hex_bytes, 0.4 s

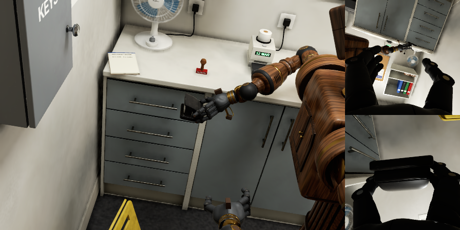R 239 1049 1477, -85 52 2, -9 -12 -99, 97, tips 0 -58 146, 23 62 147, 0 57 147, -23 89 140. L 290 962 889, 12 35 93, -97 22 5, 92, tips 0 56 145, 23 -54 147, 0 -54 147, -23 -54 147. Camera 1949, 7 59 80, 99 -12 0

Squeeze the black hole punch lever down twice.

967ABA7F559A7E45C559180080080080080080080080080080080080083F87C9A38707034C745C800800800800800800800800800800800800
